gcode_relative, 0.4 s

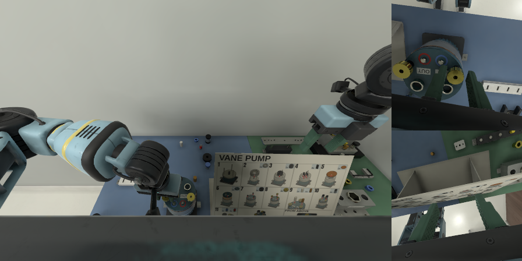R 325 -330 321, 0 0 -100, -1 -100 0, 60. L 251 97 158, 1 -1 -100, 12 99 -1, 33. Base. Head 0 46. Camera 92 0 623, 70 0 -72, 0 -100 0

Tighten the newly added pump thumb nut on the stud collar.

T2 G91 G1 X0.0 Y0.0 Z0.0 A0.1 B0.1 C-0.4 S18.6
